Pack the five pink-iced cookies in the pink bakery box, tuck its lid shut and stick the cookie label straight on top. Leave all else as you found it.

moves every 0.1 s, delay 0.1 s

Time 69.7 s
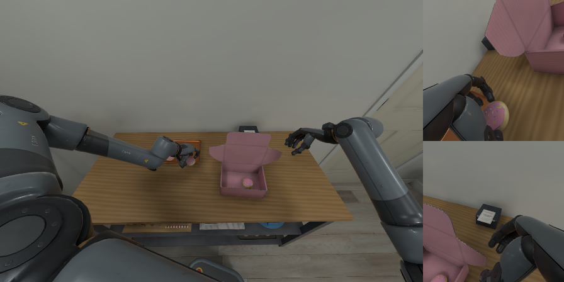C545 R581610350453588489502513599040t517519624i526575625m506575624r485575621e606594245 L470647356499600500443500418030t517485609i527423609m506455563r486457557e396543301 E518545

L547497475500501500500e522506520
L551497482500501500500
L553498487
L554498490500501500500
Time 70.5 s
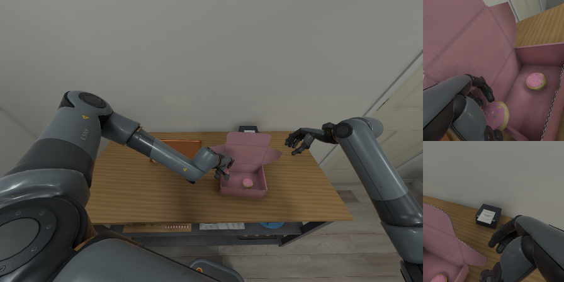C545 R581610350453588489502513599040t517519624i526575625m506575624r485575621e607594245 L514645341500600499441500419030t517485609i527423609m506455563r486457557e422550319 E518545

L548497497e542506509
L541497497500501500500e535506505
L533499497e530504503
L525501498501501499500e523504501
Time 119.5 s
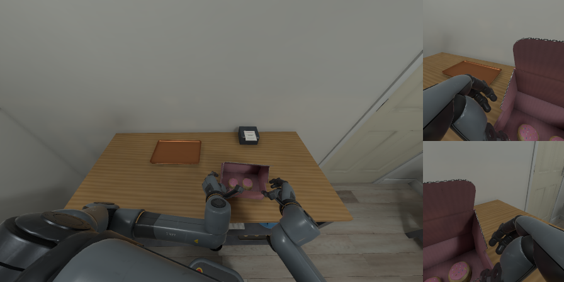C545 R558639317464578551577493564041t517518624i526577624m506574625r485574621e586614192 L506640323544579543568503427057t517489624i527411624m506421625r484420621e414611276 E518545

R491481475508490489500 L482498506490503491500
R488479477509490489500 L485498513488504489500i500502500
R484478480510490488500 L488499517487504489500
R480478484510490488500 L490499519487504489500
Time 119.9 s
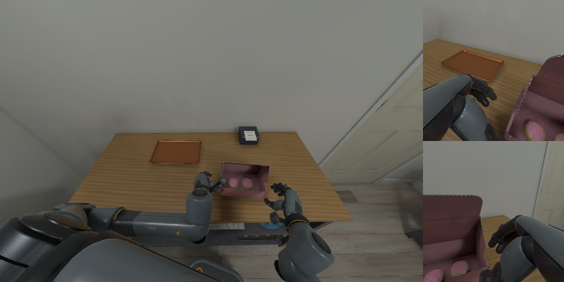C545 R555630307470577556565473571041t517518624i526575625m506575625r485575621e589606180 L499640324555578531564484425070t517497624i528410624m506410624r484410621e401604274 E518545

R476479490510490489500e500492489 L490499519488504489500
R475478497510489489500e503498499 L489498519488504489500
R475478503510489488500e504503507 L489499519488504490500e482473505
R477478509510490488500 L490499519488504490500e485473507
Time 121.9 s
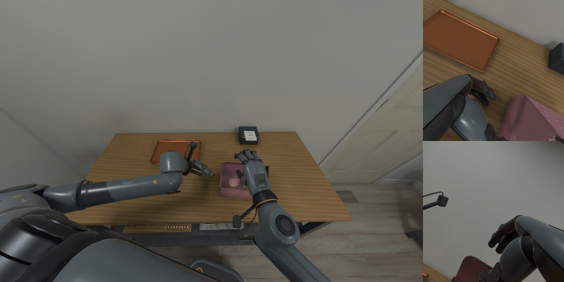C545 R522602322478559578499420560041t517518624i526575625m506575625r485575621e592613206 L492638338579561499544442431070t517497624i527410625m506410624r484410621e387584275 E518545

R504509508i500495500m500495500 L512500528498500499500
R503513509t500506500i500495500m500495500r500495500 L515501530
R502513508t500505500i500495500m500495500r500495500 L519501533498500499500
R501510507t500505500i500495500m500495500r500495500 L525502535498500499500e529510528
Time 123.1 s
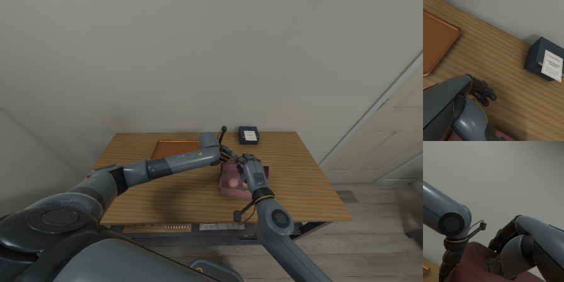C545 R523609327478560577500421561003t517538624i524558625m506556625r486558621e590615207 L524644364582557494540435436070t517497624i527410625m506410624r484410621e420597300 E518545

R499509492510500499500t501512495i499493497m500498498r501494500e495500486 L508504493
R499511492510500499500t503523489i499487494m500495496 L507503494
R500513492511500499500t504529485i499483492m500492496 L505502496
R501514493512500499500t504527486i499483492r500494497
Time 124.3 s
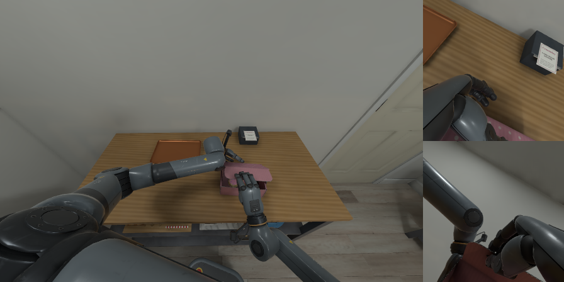C545 R523622320479521595496402521000t517542623i524555624m506554624r487553622e597611212 L529646361582557494540436435070t517497624i527410625m506410624r483407621e422600299 E518545

Ri499485494m500493497r501492496 Lr500505500
R500502502
R500502503t503521491i499489496m500495498r500494497 Lr500505500
R500505507497500503500t501507497i500496498m500498499r500498499 L502501496r501506500
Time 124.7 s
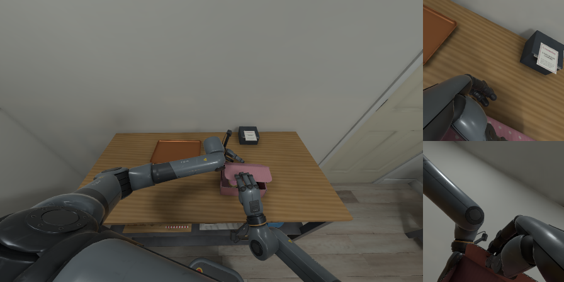C545 R523622321479520596496402520000t517541623i524554624m506554624r487553622e596611212 L529646361582557494540436435070t517497624i527410625m506410624r483408621e422600299 E518545

R500508510495500506500t500499500i500501500m500501500r500501500 L503501496
R500510509494501505500i500502500r500501500
R500511506493500503500t501501499i500504500m500502500r500501500 Lr501506500
R500513505492500501500t501502499i500504500m500502500r500501500 Lr501507501
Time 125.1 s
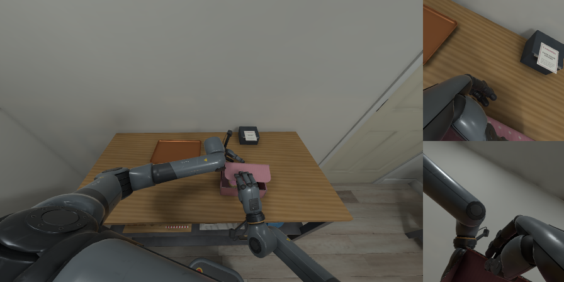C545 R523625323478524595501403525003t516536624i524554624m506556624r487556622e595612213 L529646360582557494540436435070t517497624i527410625m506410624r483408621e423600299 E518545

R501515505491500501500t502499499i501506501m500505500r500504500 L503501497
R501516505490500502500t502495499i501512501m500510500r499514500 L503501497499500500500
R501516506489500502500t502489498i501516501m500513499r498518499 Lt498500500r501508500
R500513506489499502500t502482497i502518500m500520499r498520497e495503494 L502501497500500500500
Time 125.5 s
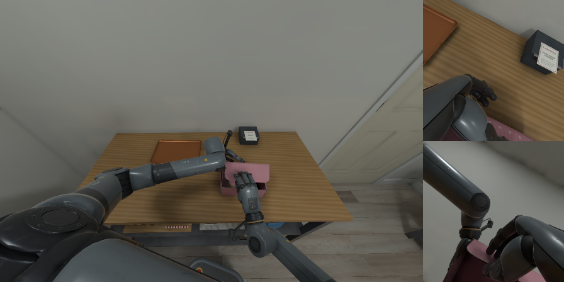C545 R523630324479533592502406534018t516528624i525561625m506563624r486566623e594613212 L529646360582558494540436435070t518497624i527410625m506410624r483409621e423600299 E518545

R500510505489499501500t500481499i502518500m500518500r499515496e495503494 L501501497501501500500
R500509503489500501500t500488501i501511500m500511501r499514496
R500508503488500501500t499496501r499510498 L500501497501501500500t497500499r500502500
R500506503487500501500r499505499 L500502498502501500500r500501500
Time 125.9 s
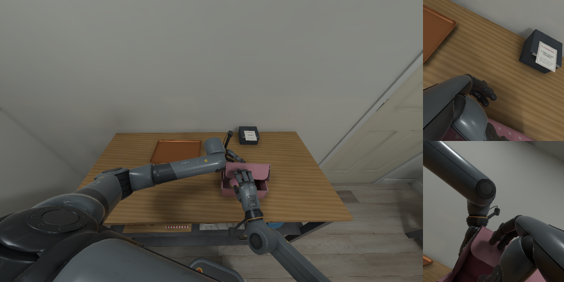C545 R523635326478547585503413549057t517510623i527582625m506584624r484586619e592614209 L530646359582557494540436434070t518496624i527410625m506410624r484414621e423600299 E518545

R500506502486500501500r500501500 L500502497502501500500r500499500
R499506500486500502500r500499501 L500502497502502500500
R499505498487500502500r500498502 L500503497503503500500t496500500r500498500
R499506495487500501500r500498502 L499504495506505499500r500498500
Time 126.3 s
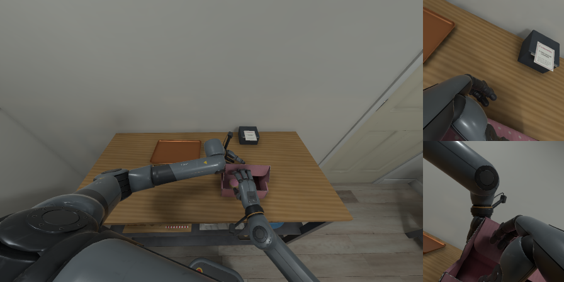C545 R523639326477563574504425566058t517509623i527583625m506584625r484590618e585617203 L530646359582557494538438431069t518496623i527410625m506410624r484413621e422600298 E518545

R499510493488500501500r500499502 L498505493509507499500r500497500
R498513491491500500500r500500502e493500492 L498505493510507499500t495500500
R499515490495500500500r500500502e495499491 L499506494508506500500
R499515490498500500500r500500501e494499489 L499506495507505500500t494499500
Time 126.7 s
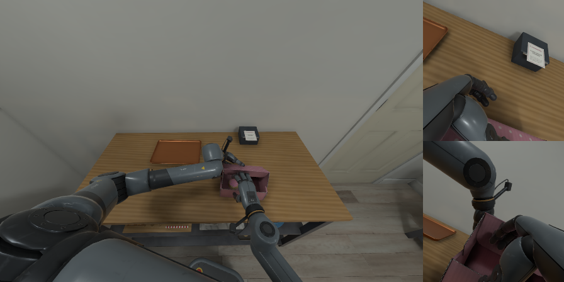C545 R523644323476575562505437577058t517510623i527583625m506584625r484587620e578619197 L530647357582557494532446422070t519497623i527410625m506410624r484411621e420601296 E518545

R500514489r500499500 L498506495507505500500
R499510490r500499500 L497505495507505500500t493500500
R499504490r500499500 L497505496506504500500
R499496488 L499506497505504500500
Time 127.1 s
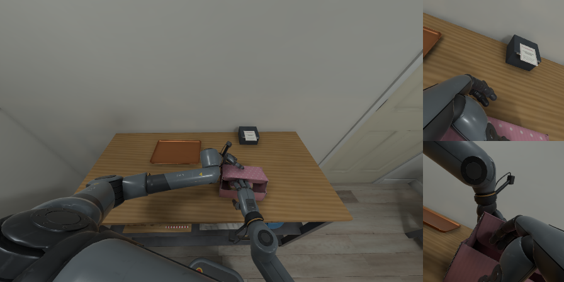C545 R522649318476575561505438578057t517510623i527583625m506583625r484585621e575618192 L529648355582557494526454415070t519497624i527410625m506410624r484410621e418602293 E518545

R500491486 L500507497505504500500t493498499
R500486483m500502500 L500508497507505500500
R501483481499500500500 L501509497509506500500t493497499
R506479483497500500500 L501509497511507500500
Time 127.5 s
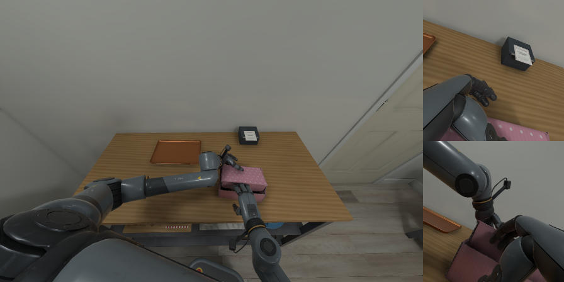C545 R522646312476576561505438578057t517509623i527583625m506583625r484584621e576616186 L529649355582557494521460411072t518498624i527410625m506410624r484410621e417603291 E518545

R513477489495500501500r500500499 L501507498511508499500t496497500
R523478497493500501500 L502507499511508499500
R531480505490500500500m500499500 L502507500510507499500t498498500
R535485512488500500500 L502507500507505500500
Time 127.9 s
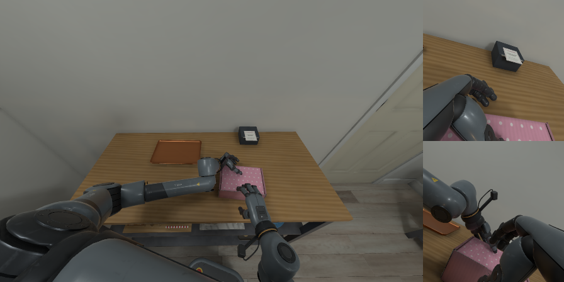C545 R528637307475579556505444583058t517509623i527583625m506585625r484584621e587610184 L531651354582557494510474404070t514496623i527410625m506410624r484410621e417606289 E518545

R536490517488501500500 L502507500505503501500t497498500
R535493522489501501500
R532496524490501501500e534474533 L501504500e501502499
R527497523492501500500 L500498500e498499501
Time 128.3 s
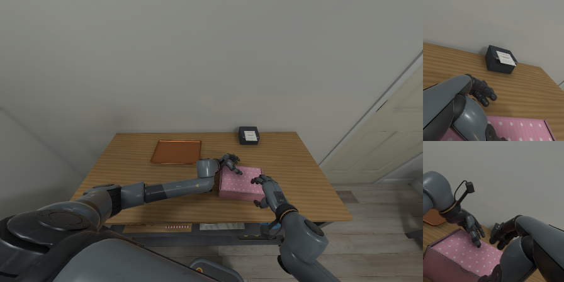C545 R543632313475588541505459591058t517509623i527583625m506584625r484585620e606599198 L531651354582557493505481402071t518498623i527410625m506410624r484410621e417606288 E518545

R521499520494500500500 L499490501502500500500t495497500e495496502
R511499512 L494479503
L490471503t501500500
R499499499500501500500 L486472502t504501500
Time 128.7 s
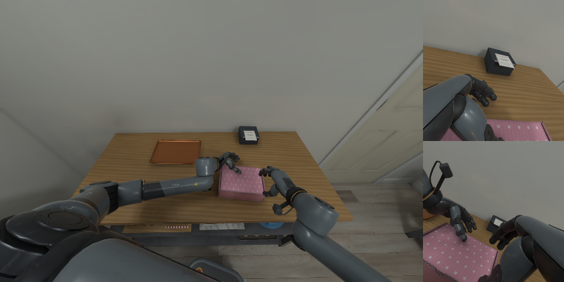C545 R550631320474591533505467594058t517510623i527583625m506584625r484585620e614591207 L529646354582557493505482402068t513495623i527410625m506410624r484410621e413603289 E518545

L486477501
L491488501
Lt501501500
hold
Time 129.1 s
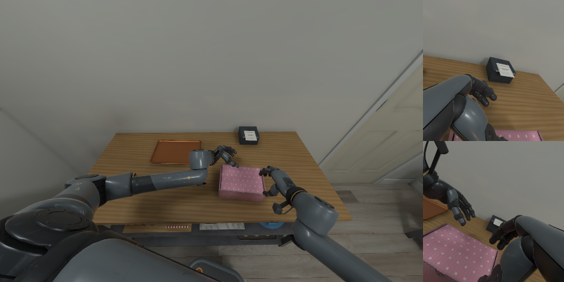C545 R551631320474591533506467594058t517510623i527583625m506584625r484585620e614592208 L525637355582557494505482402069t516496624i527410625m506410624r484410621e408597291 E518545

hold
hold
R498500500500499500500 L498500500 B500500499
R498500501 L497500501500499500500 B500500496
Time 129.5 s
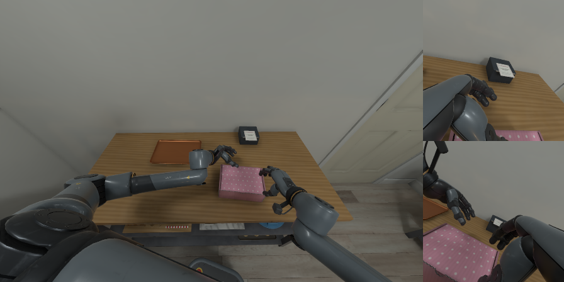C545 R551631320474591533506467594058t517510623i527583625m506584625r484585620e614592207 L524637355582557494505482402070t517496624i527410625m506410624r484410621e408597291 E518545

R498500502 L497500501 B500500493
R498500501 L497500500 B500500489
R497500501500499500500 L495500501500499500500 B500500487
R494500502500498500500 L493500501500498500500 B500500485
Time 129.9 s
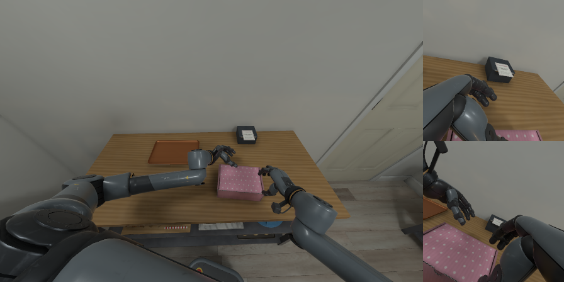C545 R550631321474591533505468594058t517510623i527583625m506584625r484585620e614592209 L523637355582557494506482402070t517496624i527410625m506410624r484410621e407597290 E518545

R492500504500498500500 L489500502500498500500 B500500483
R491500506500498500500 L486500502500497500500 B500500481
R489500506500497500500 L485500503500497500500e491495495 B500500480
R487500506500496500500 L484500502500497500500 B500500479
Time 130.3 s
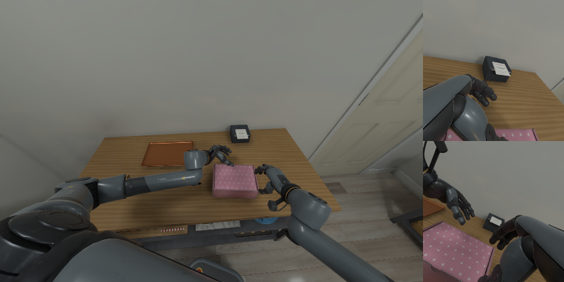C545 R546631323473591532502468595058t517510623i527583625m506584625r484585620e613593212 L518637356582557498510482402070t517496624i527410625m506410624r484410621e404597287 E518545

R487500507500496500500 L482500502500496500500 B500500478
R486500507500496500500 L480500502500496500500 B500500477
R484500506500496500500 L480500502500496500500 B500500477
R484499507500496500500 L479500502500496500500 B500500477
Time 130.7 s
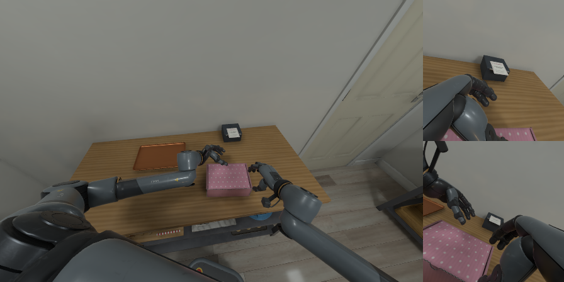C545 R539631325471591530496468595058t517510623i527583625m506584625r484585620e612595218 L510637357582557502515482403070t517496624i527410625m506410624r484410621e399595283 E518545

R484500507500496500500 L479500502500496500500 B500500477
R484500506500496500500 L478500502500496500500 B500500478
R484500506500496501500 L479500500500496500500e489494490 B500500479
R484500506500496500500 L480500500500496500500e489494491 B500500480
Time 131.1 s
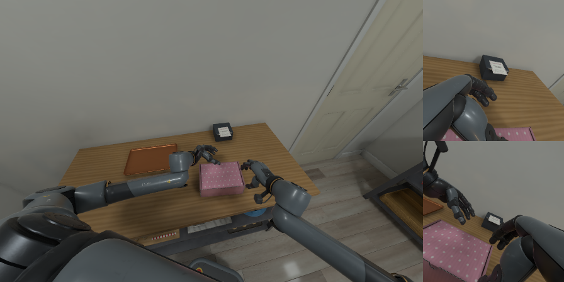C545 R532631328469591528490468594058t517510623i527583625m506584625r484585620e610597224 L500637358582557507521482404070t517496624i527410625m506410624r484410621e395594278 E518545

R484500505500496500500 L480500500500496500500e490495490 B500500482
R486499505500496500500 L481500500500496500500 B500500484
R487499504501496500500 L483500500500496500500 B500500487
R488500503501497500500 L485500500500497500500 B500500489
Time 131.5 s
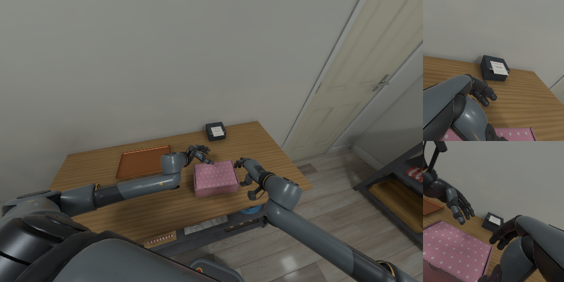C545 R526631330468591526484468593058t517510623i527583625m506584625r484585620e608599229 L492637358581557512527482405070t517496624i527410625m506410624r484410621e390591274 E518545

R489500503500498500500 L487500499500497500500 B500500491
R491500503500498500500 L489500499 B500500494
R493500502500498500500 L491501499500498500500 B500500497
R494500501 L493500500
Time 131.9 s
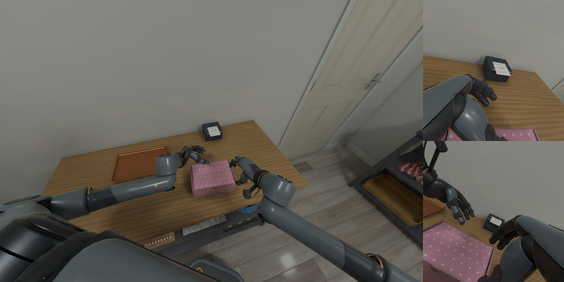C545 R521631331467591525481467592058t517510623i527583625m506584625r484585620e607600232 L487637358580557515530482406070t517496624i527410625m506410624r484410621e388590271 E518545

R496500501500499500500e500497505 L495500499500499500500
R497500501 L496499500
L498500500
hold
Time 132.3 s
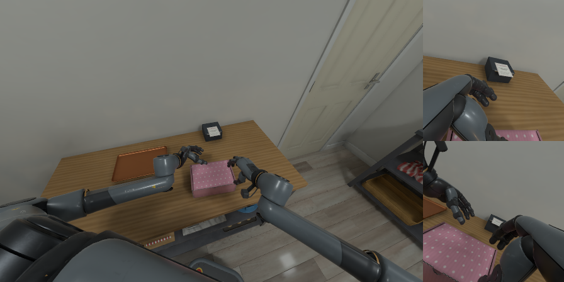C545 R519631332467591525480467592058t517510623i527583625m506584625r484585620e606600234 L484637358580557516532482407070t517496624i527410625m506410624r484410621e387589269 E518545

hold
hold
R506501511499495500500t500505500i500495500m500495500r500495500 L499492504t500494500i499506500m500506500r501506500
R511501523497490501500 L498484509t500489500i499512500m500511500r501511500
R516501532496487502500t500505500m500495500r500495500 L498481512t500488500i499512500m500512500r501512500
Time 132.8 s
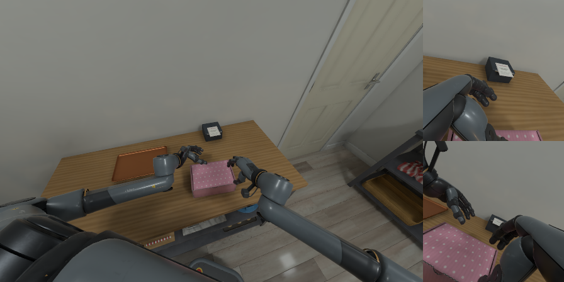C545 R520632333466591523477468592056t517510623i527583625m506583625r484584620e607598236 L484636359580557516532482407068t517496624i527411625m506411625r484411621e387589270 E518545

R518501534496486502500t500504500i500495500m500495500r500495500 L499483512t500489500i499512500m500512500r501512500
R516499529497488501500t500504500r500495500 L499486509t500490500i500505500m500505500r500505500
R513498522498491501500t500499500i500499500m500499500 L499489506t500497500i500505500m500505500r500505500
R511499519498492501500t500505499i500497499m500498499 L499490504t500498500i500503500m500504500r500503500
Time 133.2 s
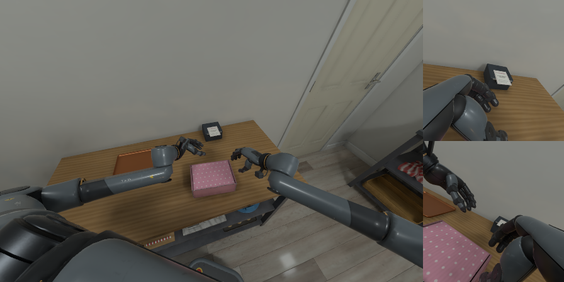C545 R525633345461592511459472587044t517516623i526576625m506576625r485577621e612580251 L483629363580558516532482407040t517482624i526426625m506425625r485425621e386583273 E518545

R511499519498492501500t500501500i500499500m500499500e494450534 L499491504t500501500i500501500m500501500
R512499520498494500500t500503500i500497500e490457530 L499492505t501492498i500504499m500502499
R509499517498495500500t500499500i500501500e489477521 L499493506t500497500i500501500m500501500
R506500513498495500500t500500501e492500510 L499492505t500495500i500503500m500502500
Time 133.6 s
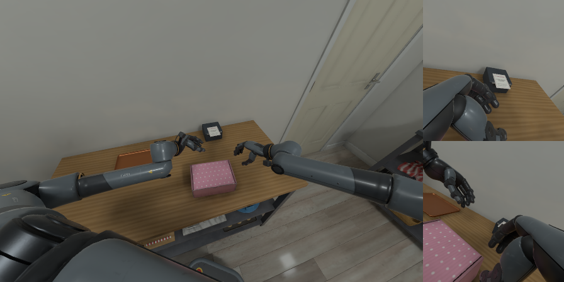C545 R530633354459591503449475582040t517518623i526574625m506575625r485575621e610561265 L483625365580557516532482407035t517479623i526428625m506428624r485428621e385580276 E518545

R505500511499495500500i500501500e493515505 L499492504t499503501i500499501m500499501
R506501510498494500500t500501500e492519504 L499492503t500501500m500500501
R507500514498493500500 L499488506i500499500m500499500
R508501519498492501500 L498485509m500501500
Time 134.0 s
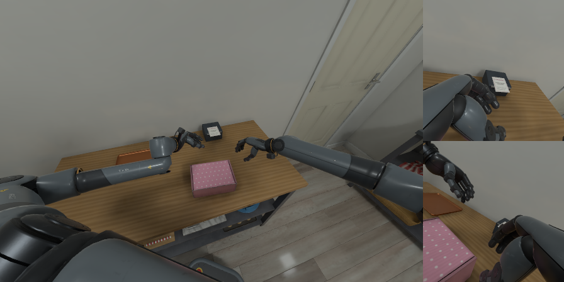C545 R532633359459591498443476578040t517518624i526575625m506575625r485575621e606565268 L483622367580558516531482407032t517477624i526429625m506428625r485428621e385578278 E518545

R505501514498494501500 L498489508
R502501505
L500498500
hold
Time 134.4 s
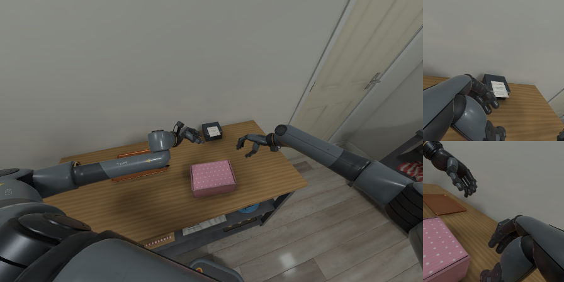C545 R534633364458591492437478574039t517519623i526575625m506575625r485575621e601570270 L482618370580557516531482407031t517477623i526429625m506429625r485428621e385574279 E518545

hold
hold
hold
L500501500
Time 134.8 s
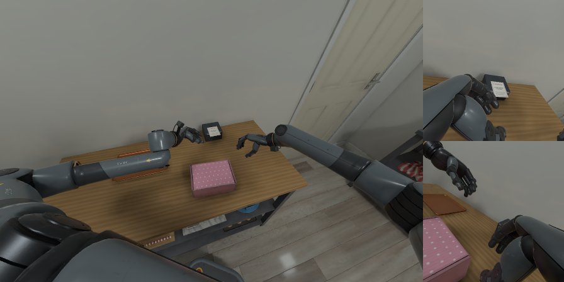C545 R534633364458591492437477574039t517519623i526575625m506575625r485575621e601570271 L482617370580557516531482407031t517477623i526429625m506429625r485428621e385574280 E518545

hold
hold
L501500500
hold
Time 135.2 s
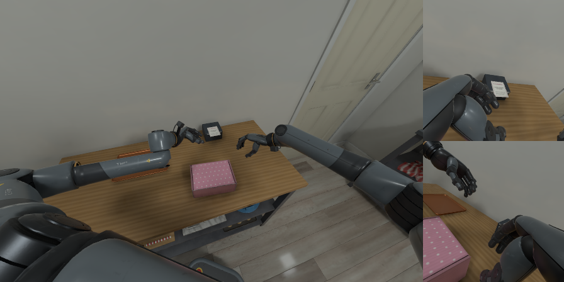C545 R534633364458591492437477574039t517519623i526575625m506575625r485575621e601570271 L482618370580557516531482407031t517477623i526429625m506429625r485428621e385574279 E518545

hold
L499501500500500501500
L500502500501501502500
L500503501502503504500
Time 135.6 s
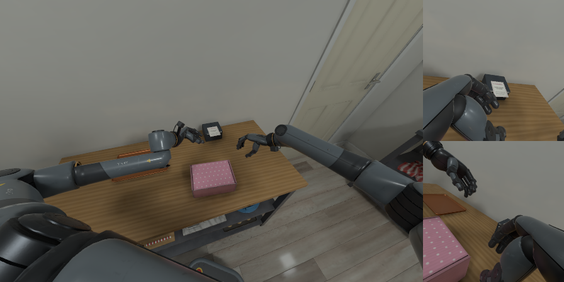C545 R534633364458591492437477574039t517519623i526575625m506575625r485575621e601570271 L482618370580558516532482407031t517477623i526429625m506429625r485428621e385574280 E518545

L500505502503504505500
L500506503504505507500e503503503
L501508503504506509500e504505504
L501510504505508510500e504504505
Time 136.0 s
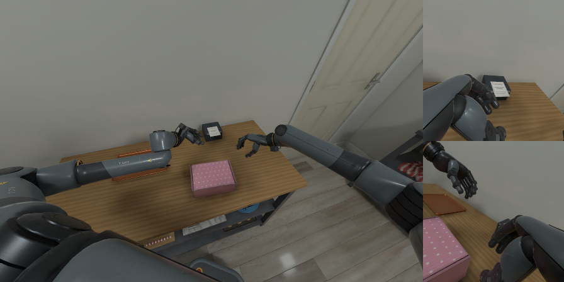C545 R534633364459591492437477574039t517519623i526575625m506575625r485575621e601570271 L482620371576563514527489404031t517477623i526429625m506429625r485428621e385575281 E518545

L501512504506509512500e505504506
R500500500 L500513504506510514500e506505506
L501514504507512515500e507506507
L501515505507513516500e507505508
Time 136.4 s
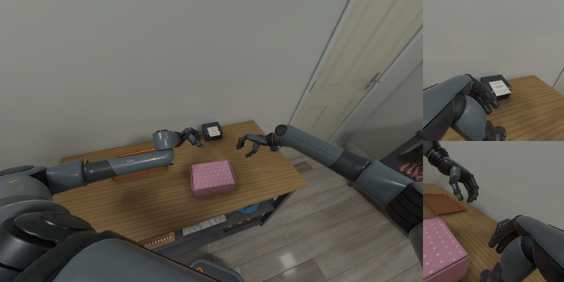C545 R534633364459591492437477574039t517519623i526575625m506575625r485575621e601570271 L482626372565575510515500401031t517477623i526429625m506429625r485428621e388577283 E518545

L501516505508514517500e508505509
L501517506508516519500e509507509
L502518506508518520500e511507510
L502518506509519521500e511506510
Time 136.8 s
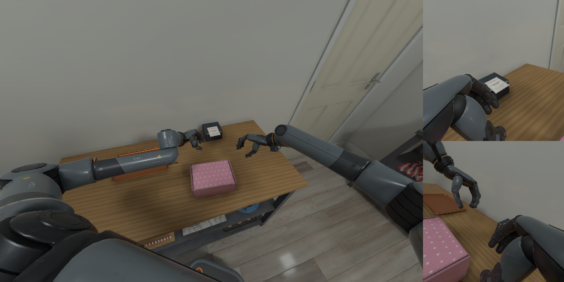C545 R534633364458591492437477574039t517519623i526575625m506575625r485575621e601570271 L482633375546589508492513401031t517477623i526429625m506429625r485428621e391579287 E518545

L501518506510520521500e511506510
L501518507510521522500e512506511
L502517507510523523500e513505512
L503517507510524523500e514504513
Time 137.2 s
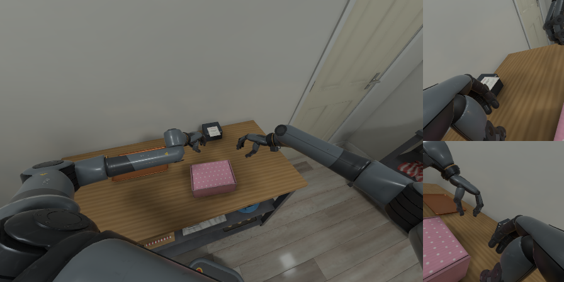C545 R534633364458591492437477574039t517519623i526575625m506575625r485575621e601570271 L481642378518598511458518411031t517477623i526429625m506429625r485428621e396582292 E518545

L503516508510525523500e515503513
L503514509510526524500e516503513
L504512509510527524500e516502513
L505511510510528524500e516502512
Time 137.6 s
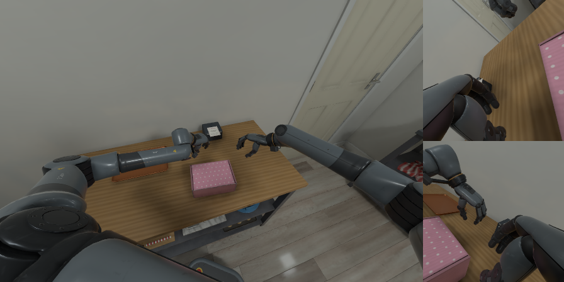C545 R534633364459591492437477574039t517519623i526575625m506575625r485575621e601570271 L482649382489596524424508435031t517477623i526429625m506429625r485428621e402583297 E518545

L506510511510528523500e517502512
L506508511509529523500e517501512
L507506512509529522500e517499512
L508504512509529521500e517498512
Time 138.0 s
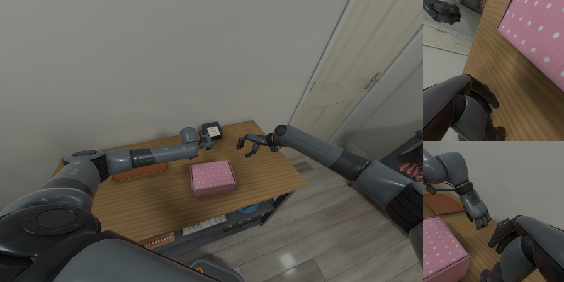C545 R534633364459591492437477574039t517519623i526575625m506575625r485575621e601570271 L483653387471584546406483472031t517477623i526429625m506429625r485428621e410584303 E518545

L509503512509529521500e517498511
L510501511509529521500e517498511
L511500511509528520500e516497510
L511499511508527518500e516497509
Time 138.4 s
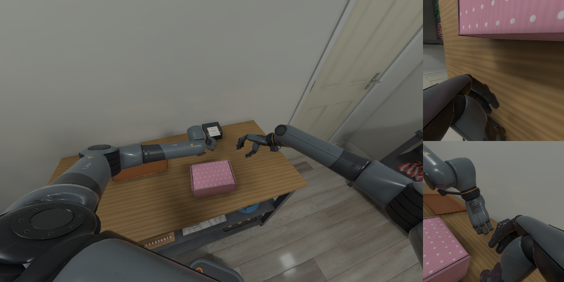C545 R534633364459591492437477574039t517519623i526575625m506575625r485575621e601570271 L487654393472567569411455508031t517477623i526429625m506429625r485428621e417583308 E518545

L512498511507526517500e516497508
L512498510507524517500e515497508
L512497509506523516500e514496508
L512497508505522514500e513496506
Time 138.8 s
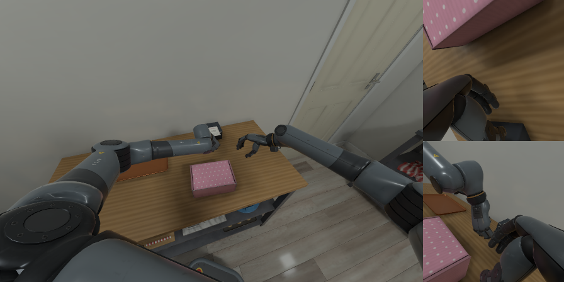C545 R534633364458591492437477574039t517519623i526575625m506575625r485575621e601570271 L493653399486553584435431532031t517477623i526429625m506429625r485428621e424582312 E518545

L511496508505520513500e512496505
L510497506505518512500e511496505
L509496506505517511500e509496504
L508497505504515509500e508497504
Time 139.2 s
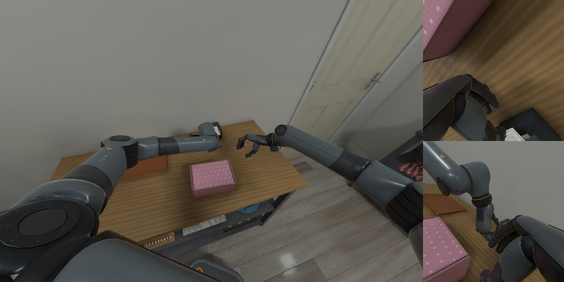C545 R534633364458591492437477574039t517519623i526575625m506575625r485575621e601570271 L498651402503545589462418543031t517477623i526429625m506429625r485428621e429580314 E518545

L507498504503512508500e508498503
L506498503502510507500e507498503
L505497503502508505500
L503498502501505503500
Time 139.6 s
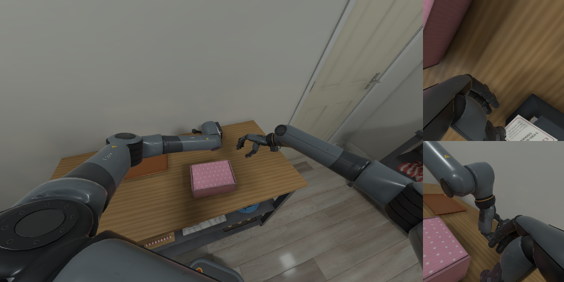C545 R534633364458591492437477574039t517519623i526575625m506575625r485575621e601570271 L502650404515542590482412544031t517477623i526429625m506429625r485428621e432579316 E518545

L502499501501503502500
hold
hold
hold
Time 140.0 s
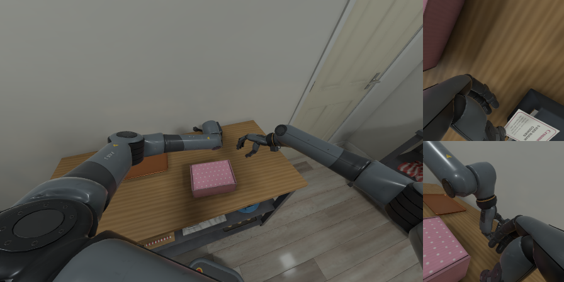C545 R534633364458591492437477574039t517519623i526575625m506575625r485575621e601570271 L503650405518541589487411543031t517477623i526429625m506429625r485428621e433578316 E518545

hold
L500499499
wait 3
L498507512t500496500i500505500m500505500r500505500
L496513523m500506500
